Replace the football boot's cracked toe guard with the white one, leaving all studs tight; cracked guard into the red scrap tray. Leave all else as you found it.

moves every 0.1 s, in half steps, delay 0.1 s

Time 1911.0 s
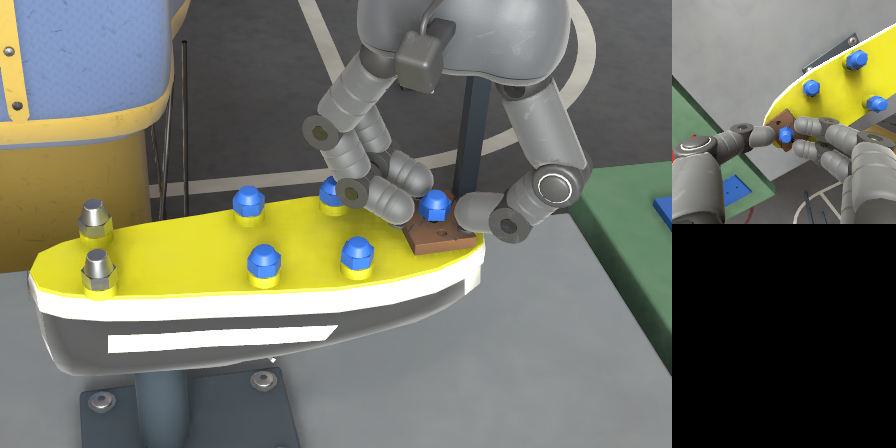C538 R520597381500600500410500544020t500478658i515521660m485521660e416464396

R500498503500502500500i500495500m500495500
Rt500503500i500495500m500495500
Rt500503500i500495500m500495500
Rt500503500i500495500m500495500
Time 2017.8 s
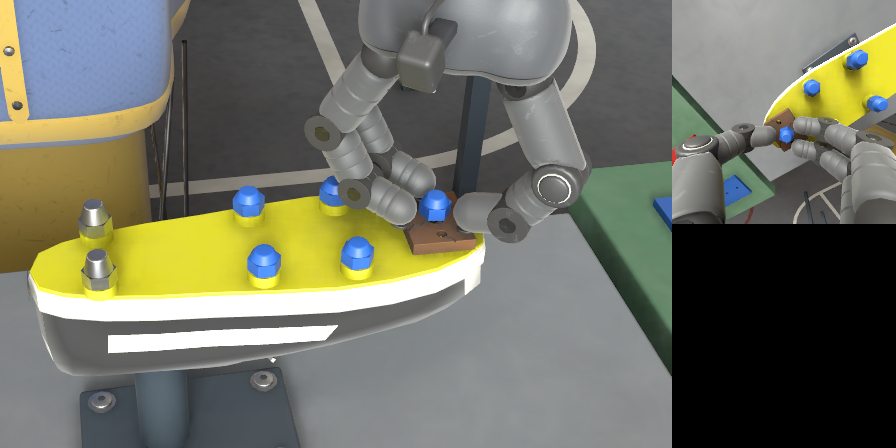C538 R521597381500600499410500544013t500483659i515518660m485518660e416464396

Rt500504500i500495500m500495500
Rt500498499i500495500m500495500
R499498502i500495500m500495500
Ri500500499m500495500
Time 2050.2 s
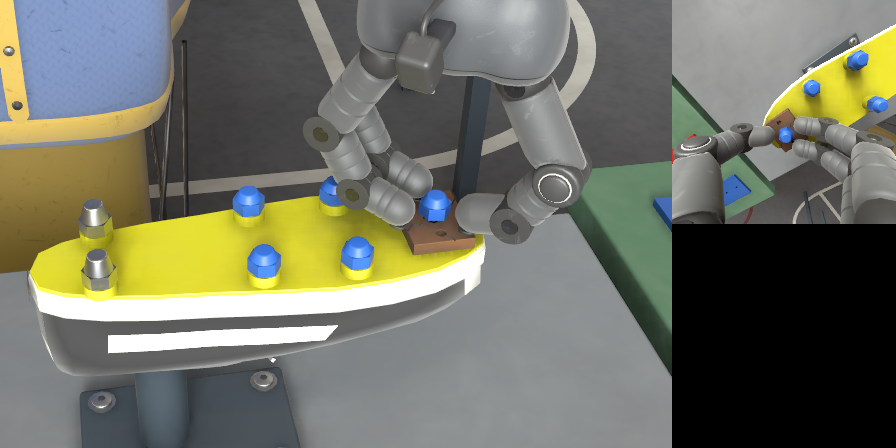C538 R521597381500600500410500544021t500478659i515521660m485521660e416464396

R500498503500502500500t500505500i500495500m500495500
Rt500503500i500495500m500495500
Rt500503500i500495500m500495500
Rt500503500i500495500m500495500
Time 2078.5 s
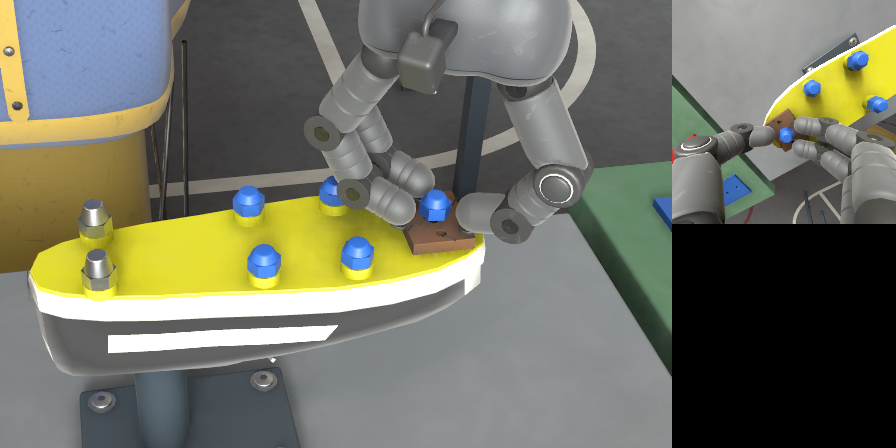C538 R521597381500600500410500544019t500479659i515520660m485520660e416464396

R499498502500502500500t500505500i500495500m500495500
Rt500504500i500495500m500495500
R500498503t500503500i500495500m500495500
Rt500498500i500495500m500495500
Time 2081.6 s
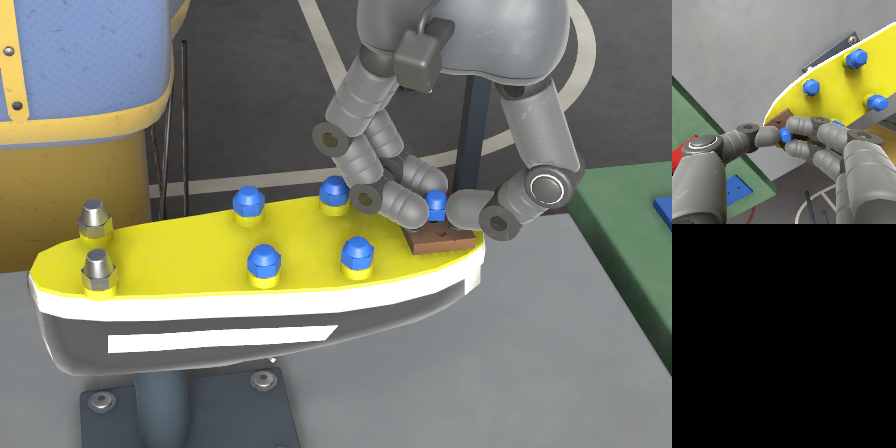C538 R521597381501600500410501544005t500484659i515512660m485512660e416464396

R499498502499498502500t500503499i500499499m500499499
Rt500505498i500496498m500498498
R502498501500498500500i500497498
Rt500501499i500501499m500501499
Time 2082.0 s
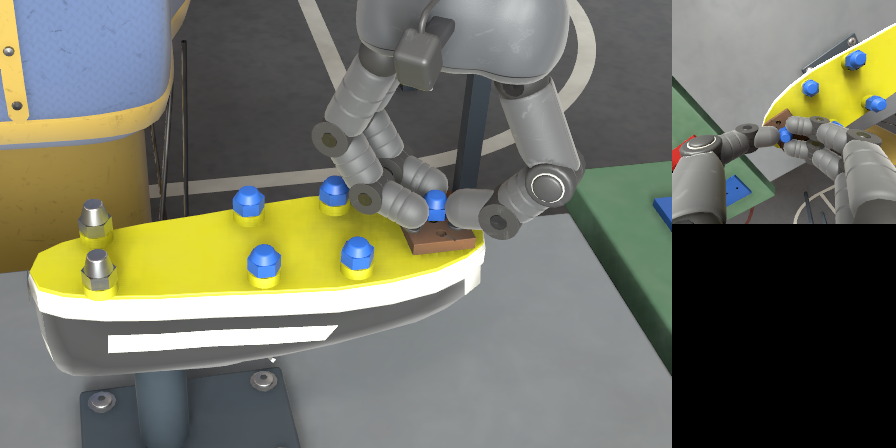C538 R520597381500600499410500543004t500484658i515511660m485511660e417463397

Rt500496500i500506500m500506500
Rt500494501i500509501m500509500
Rt500494501i500509501m500508500
Ri500505500
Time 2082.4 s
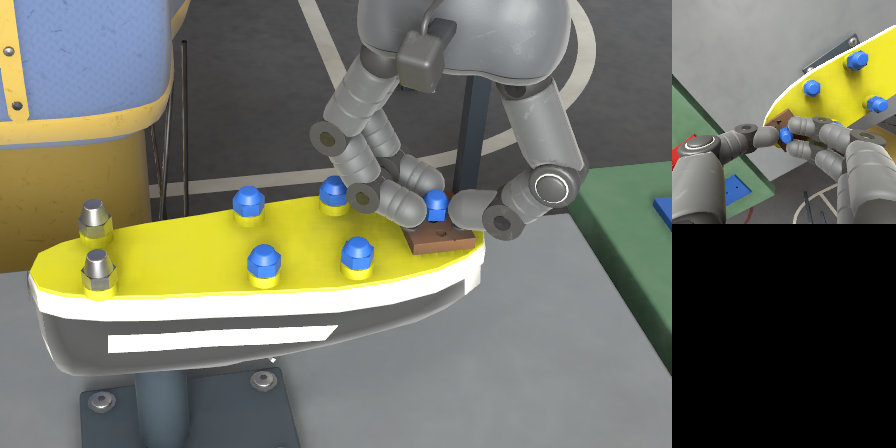C538 R521597381500600500410501543015t500480659i515517660m485517660e416463396

Ri500502500
hold
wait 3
R500498503500502500500t500506500i500496500m500496500
R500498503500504500500i500495500m500495500
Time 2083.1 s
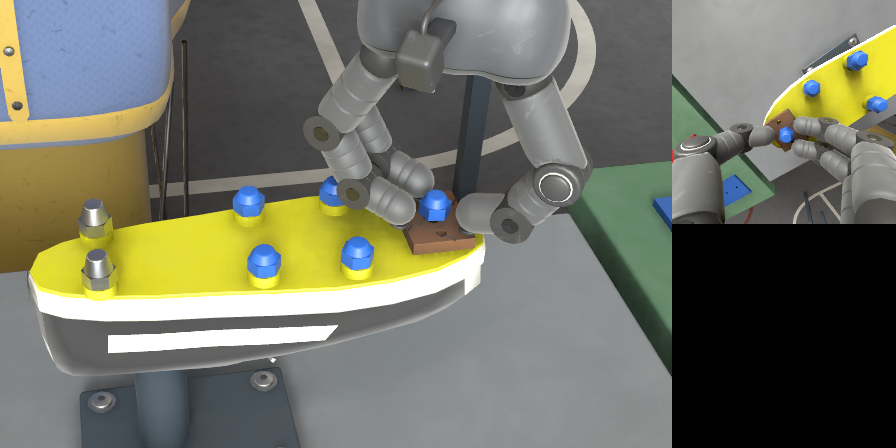C538 R521597381500600500410500544019t500479659i515520660m485520660e416463396

Rt500506500i500495500m500495500
Rt500504500i500495500m500495500
Rt500503500i500495500m500495500
Rt500498499i500495500m500495500
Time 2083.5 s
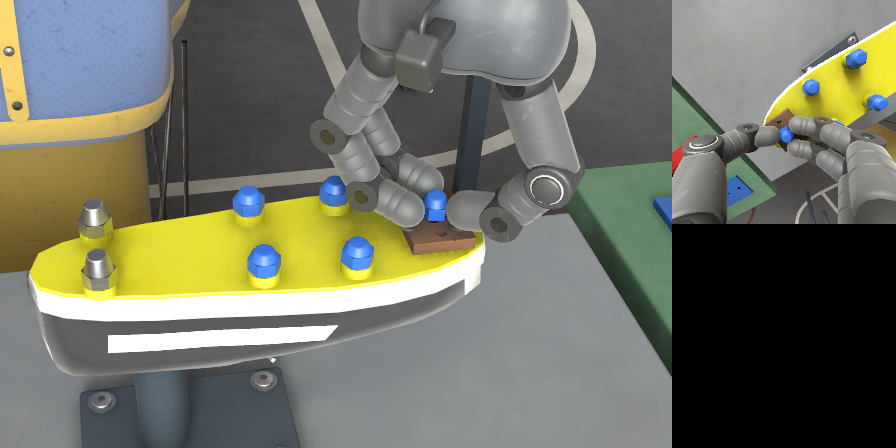C538 R521597381500600500411500545007t500485659i515514660m485514660e416464396

Ri500495500m500495500
Ri500500499m500495500
R499498502500498500500t500501499i500499499m500499499
Rt500504499i500498498m500499498
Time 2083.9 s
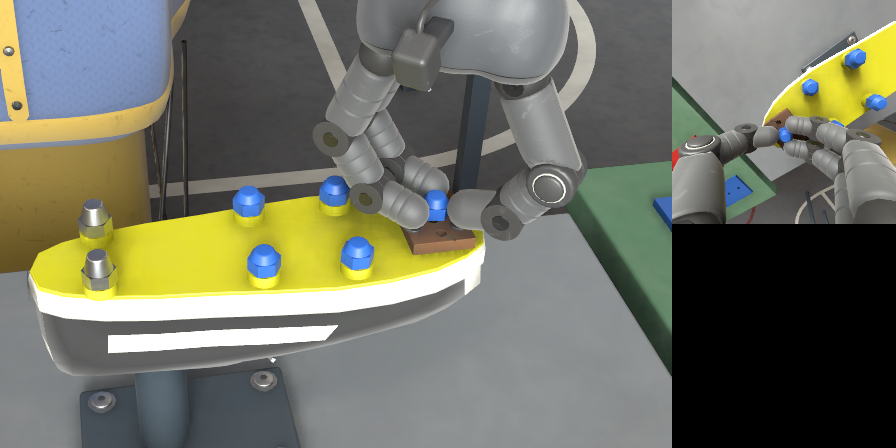C538 R520597381500600500410500544006t500482658i515511660m485510661e416464396

R502498501500498500500t500505498i500496498m500498497
R502498501500498500500t500503499i500498499m500498499
Rt500499500i500499500m500499500
Rt500497500i500501500m500500501
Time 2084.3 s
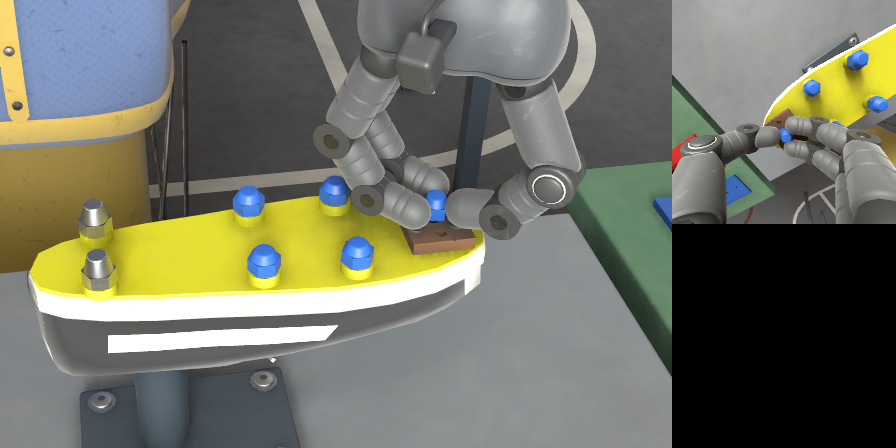C538 R521597381500600500410500543005t500484658i515511660m485511660e416464396

Rt500496500i500503500m500502500
Rt500495500i500504500m500503500
Rt500495500i500505500m500505500
Ri500508500m500510500
Rt500499500i500506500
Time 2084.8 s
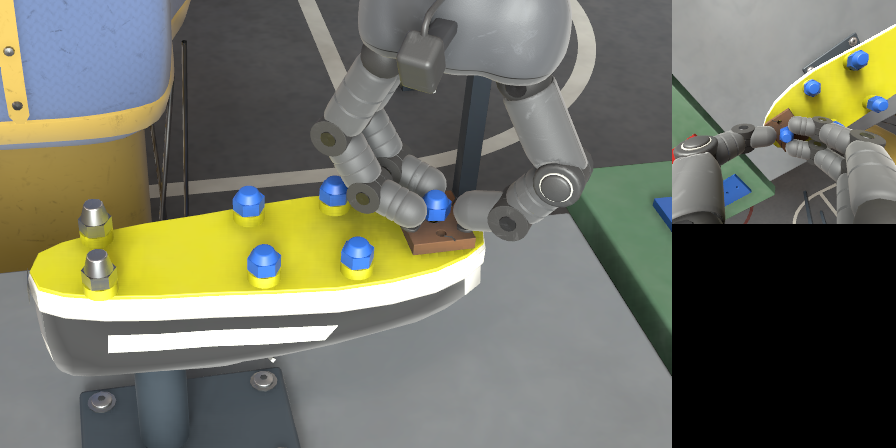C538 R521597381500600500410500543013t500479658i515515660m485514660e416464396

Rt500500501m500504500
hold
hold
hold
R498498503500502500500t500506500i500496500m500496500
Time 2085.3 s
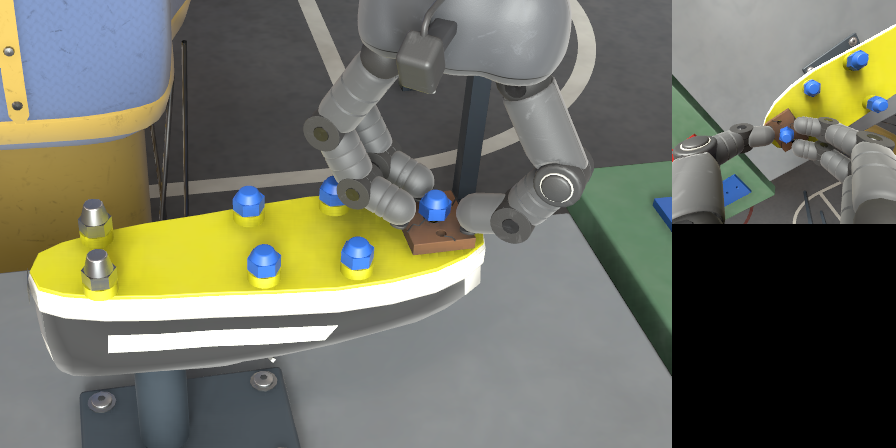C538 R521597381500600500410500543021t500477659i515521660m485521660e416464396

R498498503500504500500t500507500i500495500m500495500
Ri500495500m500495500
Rt500504500i500495500m500495500
Rt500498500i500495500m500495500
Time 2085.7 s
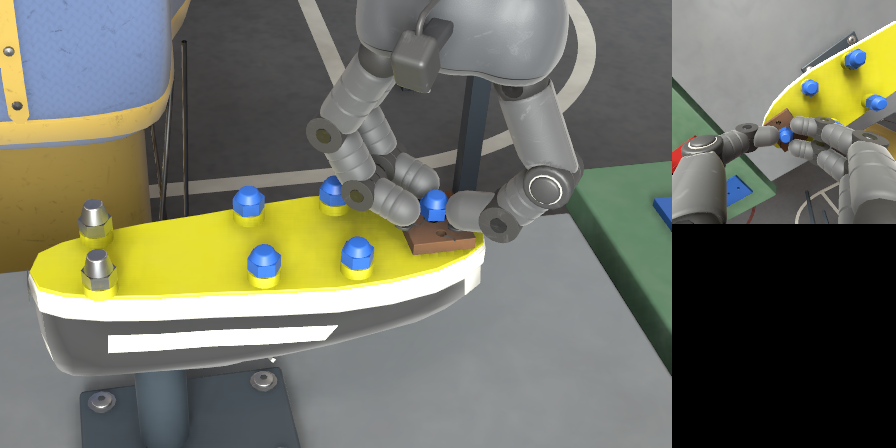C538 R520597381500600500411500545010t500484659i515515660m485515660e416464396

Ri500495500m500495500
Ri500495500m500495500
Ri500495500m500495500
R502498501500498500500t500502499i500500499m500499499
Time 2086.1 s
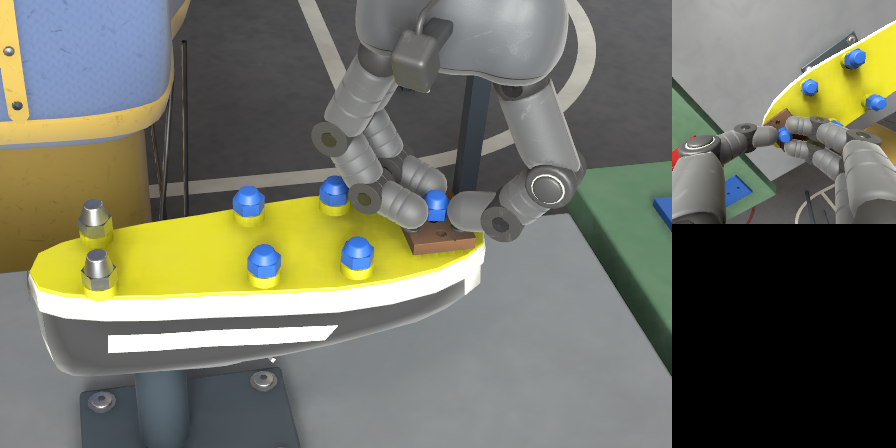C538 R520597381500600500410500545007t500481659i515511660m485511661e416464396

Rt500504498i500499498m500499498
R502498501500498500500t500506497i500498498m500498497
Rm500497498
R499496502500498500500t500501499i500500499m500500499
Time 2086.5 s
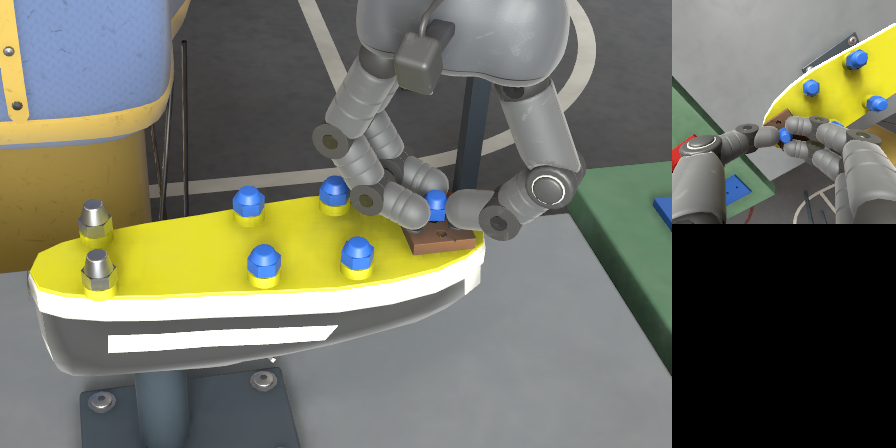C538 R520597381500600500410500543004t500484658i515510660m485511660e416464396

Rt500497500i500506500m500506500
Rt500494500i500510500m500509500
Rt500494501i500509501m500509501
Rt500496501
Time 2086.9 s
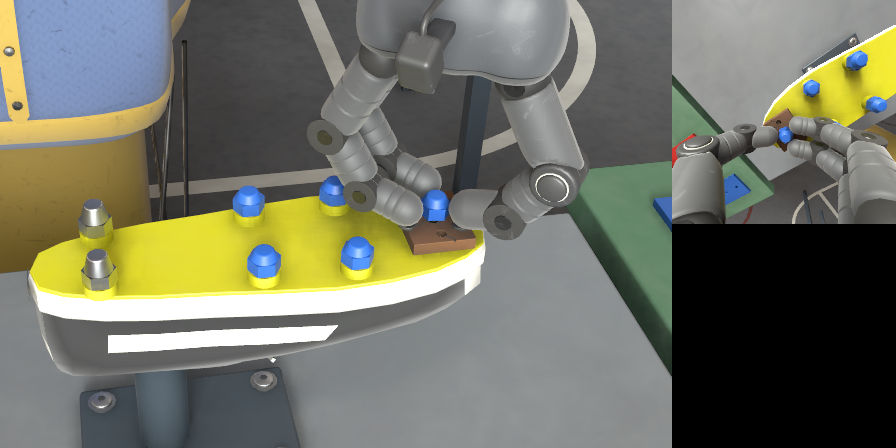C538 R520597381500600500410500543017t500479658i515519660m485518660e416464396

hold
Rm500501500
hold
Rt500501500
hold
R500498503
R502498501499502502500
R502498501499504502500t500504500i500496500m500496500
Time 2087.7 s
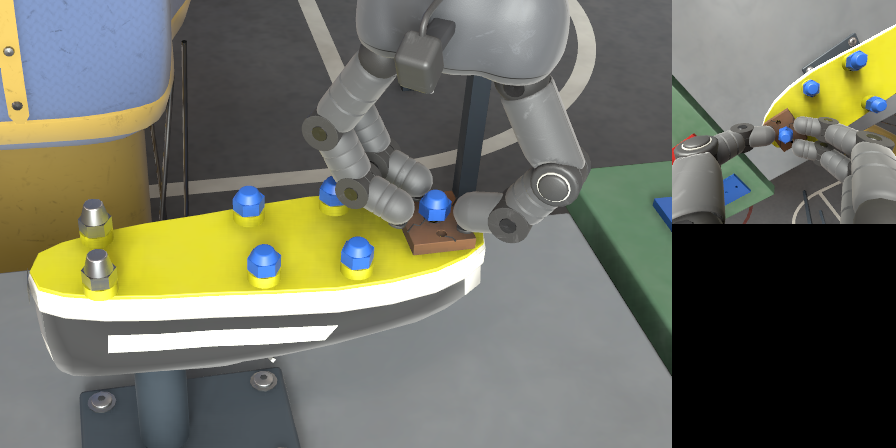C538 R520597381500600500410500543020t500478659i515521660m485521660e417464396

Rt500505500i500495500m500495500
R500500503i500495500m500495500
Rt500504500i500495500m500495500
Rt500503500i500495500m500495500
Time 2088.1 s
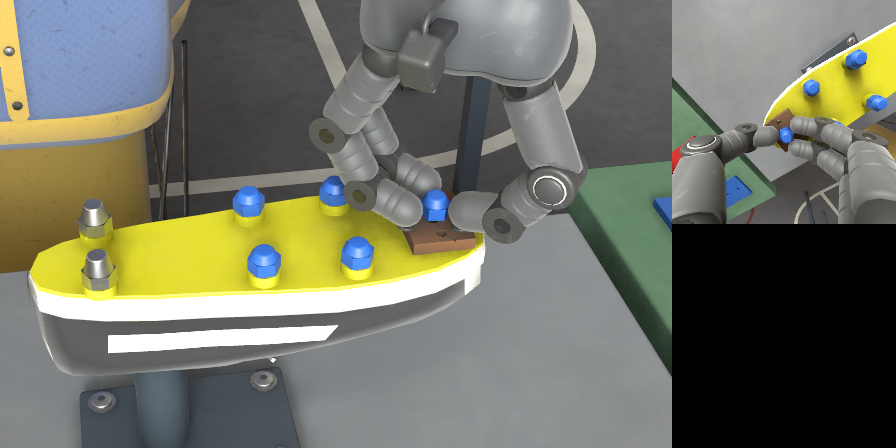C538 R521597381500600500410500544011t500483659i515516660m485516660e417464397

Rt500503500i500495500m500495500
Rt500499500i500495500m500495500
Ri500500499m500494500
Rt500501499i500499499m500499499
Rt500504498i500498498m500499498
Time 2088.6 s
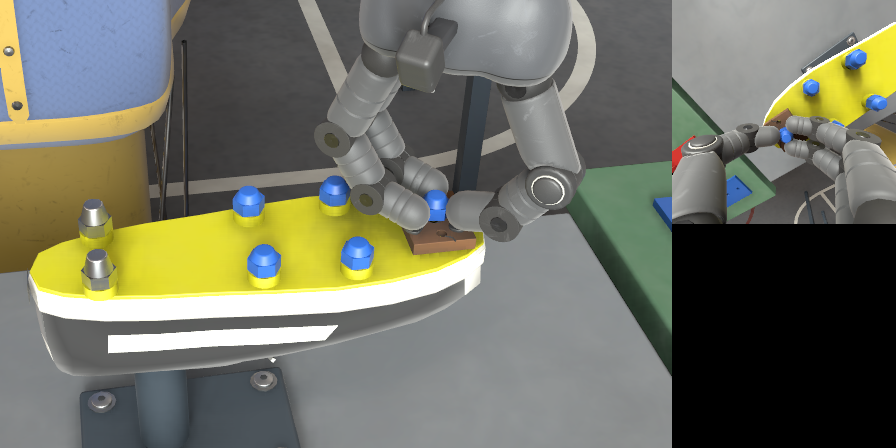C538 R520597381500600500410500544006t500483659i515512660m485511661e417464397

R502498501500498500500t500506497i500496498m500498497
Rt500503498i500497499m500498499
R500498503498498499500t500500499i500499500m500499500
Rt500498501i500501501m500500501
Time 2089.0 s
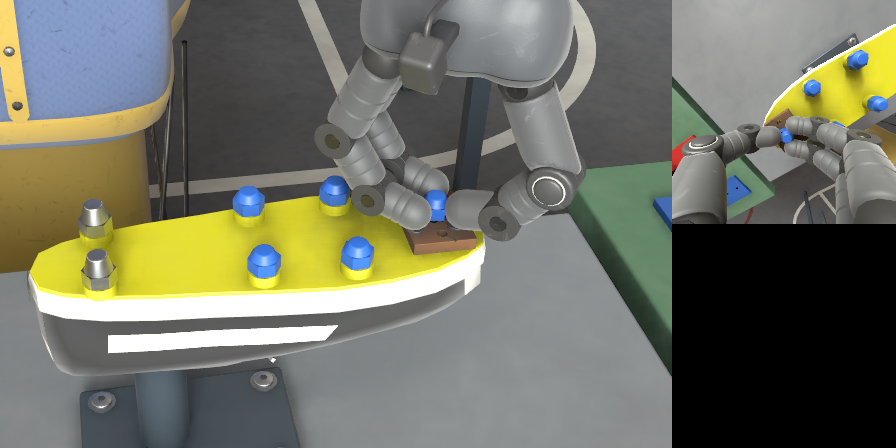C538 R521597381500600499410500543004t500485658i515511660m485512660e417464397

Rt500496501i500503500m500502501
Rt500495500i500504500m500504500
Rt500495500i500505500m500505500
Rt500496500i500508500m500510500
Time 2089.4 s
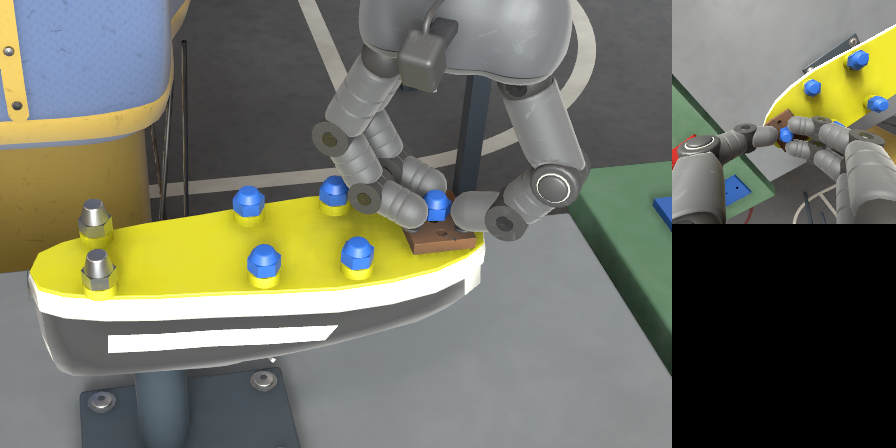C538 R521597381500600499410500543011t500480659i515514660m485514660e417464397

Rt500498500m500509500
Ri500504500m500508500
Ri500501500
hold
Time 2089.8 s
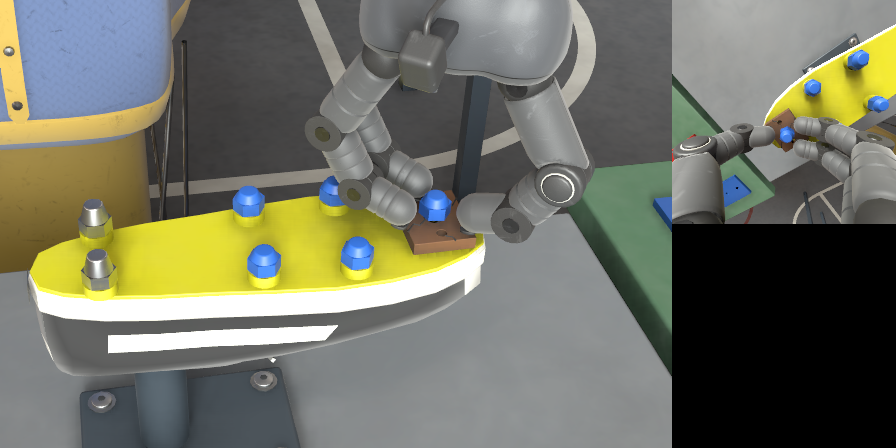C538 R521597381500600499410500543022t500478659i515521660m485524660e417464397

Rm500501500
R499498502m500499500
R497496500500502500500t500504500i500496500m500498500
R499496502500504500500t500505500i500495500m500495500
Ri500495500m500495500
Rt500503500i500495500m500495500
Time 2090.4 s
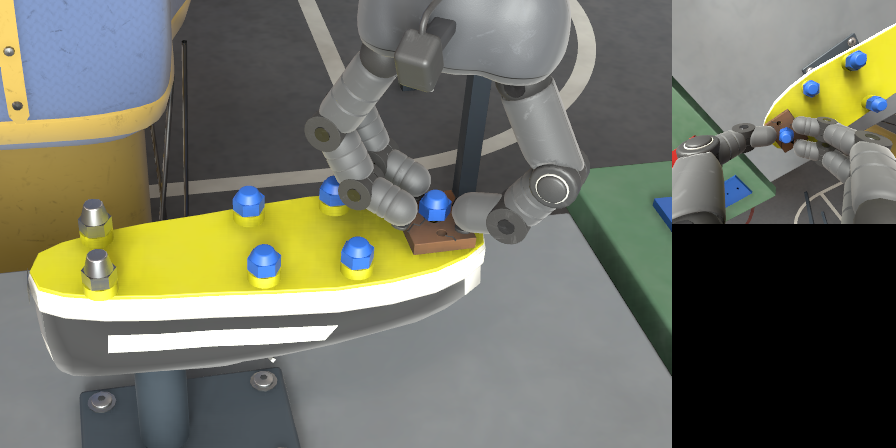C538 R521597380500600499410500544017t500481659i515518660m485522660e417464396

R499498502t500503500i500495500m500495500
Rt500503500i500495500m500495500
Rt500503500i500495500m500495500
Rt500498500i500495500m500495500
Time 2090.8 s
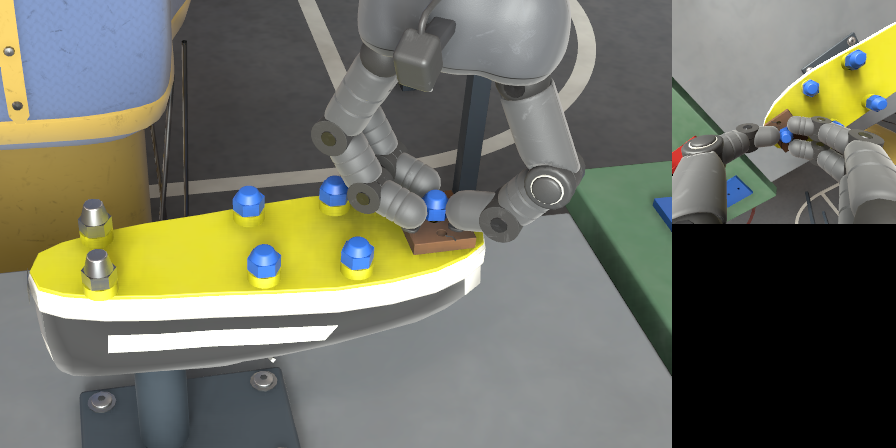C538 R520597380500600499410500545008t500484659i515512660m485516660e417464396

Ri500499500m500495500
R500498503500498500500m500495499
Ri500501499m500494499
R500498503500498500500t500502499i500498499m500499499
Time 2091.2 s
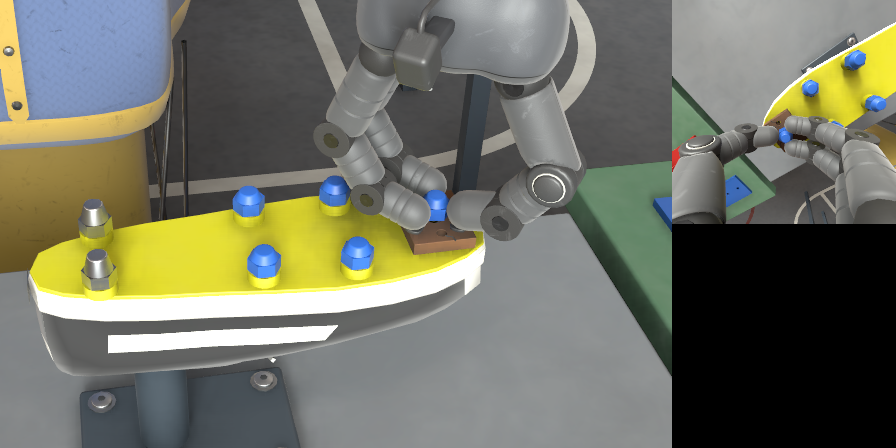C538 R520597381500600499410500544006t500482659i515510661m485512661e416464396

R500498503500498500500t500501499i500501499m500502499
Rt500498500i500506500m500506500
Rt500496500i500510500m500508500
R499498502t500496500i500509500m500508500
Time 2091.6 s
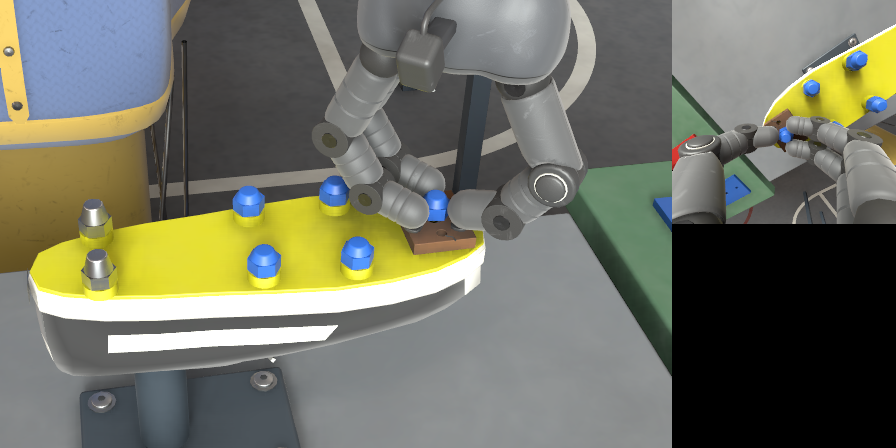C538 R521597381500600500410500543012t500481659i515515660m485516660e416463396

Rt500497500
Rm500502500
hold
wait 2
R502498501500502500500
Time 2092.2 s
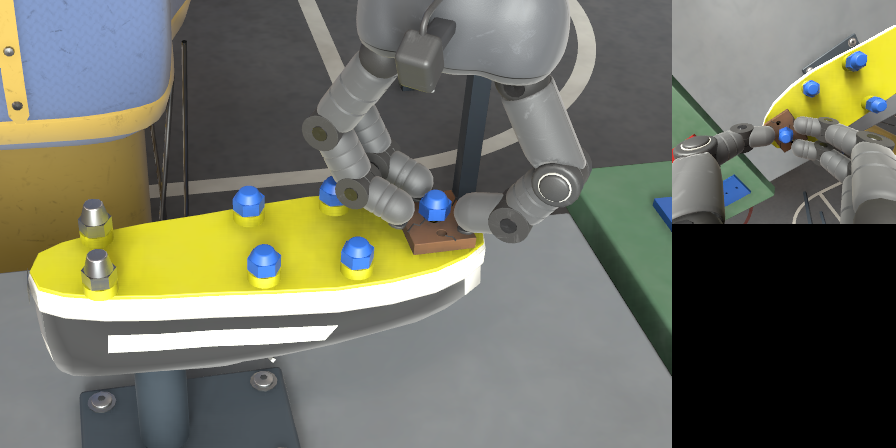C538 R520597381500600500410500543020t500478659i515521660m485520660e416463396

Rt500505500i500496500m500496500
R500498503500502500500t500506500i500495500m500495500
R500498503500502500500i500495500m500495500
Rt500504500i500495500m500495500
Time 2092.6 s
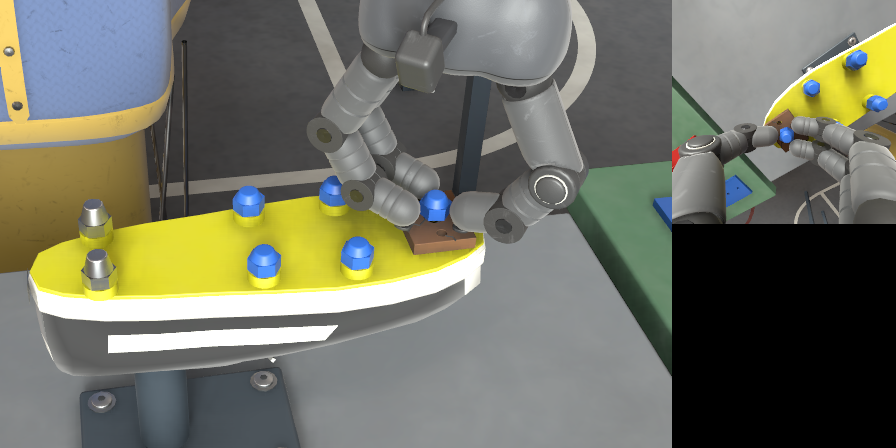C538 R521597381500600500410500544011t500483659i515516660m485516660e417464396

Rt500503500i500495500m500495500
Rt500503500i500495500m500495500
Rt500498500i500495500m500494500
Ri500501500
Rt500501499i500499499m500499499
